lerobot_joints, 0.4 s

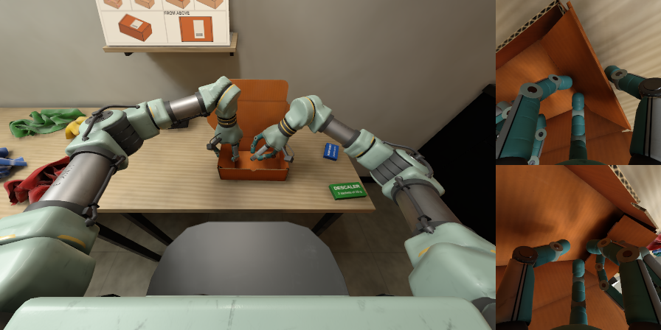R joints 66 30 -63 93 -117 88 121, 534 -32 57, 2 58 -81, 3 81 58, 25, tips 0 -21 147, 18 11 147, -17 10 147. L joints 83 19 -82 86 -136 116 115, 539 62 55, 0 0 -100, 4 100 0, 39, tips 0 46 147, 15 -9 147, -15 -9 147. Torso joints 268. Base. Head 0 50. Camera 103 -1 518, 64 0 -77, 0 -100 0
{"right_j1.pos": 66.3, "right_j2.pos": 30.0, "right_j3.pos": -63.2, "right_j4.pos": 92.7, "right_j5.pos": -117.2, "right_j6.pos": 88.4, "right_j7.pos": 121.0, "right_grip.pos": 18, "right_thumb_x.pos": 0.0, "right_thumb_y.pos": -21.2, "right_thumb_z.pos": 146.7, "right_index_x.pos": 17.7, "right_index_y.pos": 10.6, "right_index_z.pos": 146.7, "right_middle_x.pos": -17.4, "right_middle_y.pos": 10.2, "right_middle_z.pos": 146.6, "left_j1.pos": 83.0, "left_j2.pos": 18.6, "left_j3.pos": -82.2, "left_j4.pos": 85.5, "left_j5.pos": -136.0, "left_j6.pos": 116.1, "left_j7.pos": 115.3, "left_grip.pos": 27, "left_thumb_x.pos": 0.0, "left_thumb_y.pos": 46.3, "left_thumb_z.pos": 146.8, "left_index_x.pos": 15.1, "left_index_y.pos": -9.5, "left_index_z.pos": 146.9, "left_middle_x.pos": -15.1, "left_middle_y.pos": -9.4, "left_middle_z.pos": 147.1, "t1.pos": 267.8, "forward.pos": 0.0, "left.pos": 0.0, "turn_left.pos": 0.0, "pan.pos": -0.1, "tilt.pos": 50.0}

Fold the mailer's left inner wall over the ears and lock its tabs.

{"right_j1.pos": 63.6, "right_j2.pos": 31.1, "right_j3.pos": -60.0, "right_j4.pos": 93.1, "right_j5.pos": -114.4, "right_j6.pos": 85.6, "right_j7.pos": 119.5, "right_grip.pos": 18, "right_thumb_x.pos": 0.0, "right_thumb_y.pos": -21.3, "right_thumb_z.pos": 146.8, "right_index_x.pos": 18.0, "right_index_y.pos": 10.9, "right_index_z.pos": 146.8, "right_middle_x.pos": -17.8, "right_middle_y.pos": 10.3, "right_middle_z.pos": 146.7, "left_j1.pos": 83.1, "left_j2.pos": 19.5, "left_j3.pos": -82.3, "left_j4.pos": 85.9, "left_j5.pos": -135.9, "left_j6.pos": 116.2, "left_j7.pos": 114.9, "left_grip.pos": 11, "left_thumb_x.pos": 0.0, "left_thumb_y.pos": 5.9, "left_thumb_z.pos": 132.8, "left_index_x.pos": -17.9, "left_index_y.pos": 10.4, "left_index_z.pos": 119.1, "left_middle_x.pos": 18.6, "left_middle_y.pos": 10.7, "left_middle_z.pos": 118.7, "t1.pos": 267.9, "forward.pos": 0.0, "left.pos": -0.1, "turn_left.pos": 0.0, "pan.pos": -0.1, "tilt.pos": 50.0}
